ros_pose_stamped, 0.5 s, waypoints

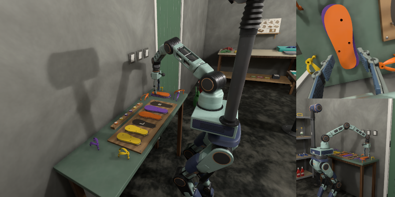R 543 -353 45, -1 1 -100, -1 100 1, 67. Base. Camera -40 858 612, 44 -78 -44, -88 -47 -6
pose: {position: {x: 0.5433, y: -0.3534, z: 0.0447}, orientation: {x: 0.004, y: -1.000, z: -0.003, w: 0.005}}
gripper: {position: 0.0673}
base: {forward: 0.0000, left: 0.0000, turn_left: 0.000}

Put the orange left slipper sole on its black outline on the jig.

pose: {position: {x: 0.5440, y: -0.3524, z: 0.0275}, orientation: {x: 0.005, y: -1.000, z: -0.002, w: 0.005}}
gripper: {position: 0.0303}
base: {forward: -0.0004, left: 0.0003, turn_left: 0.000}
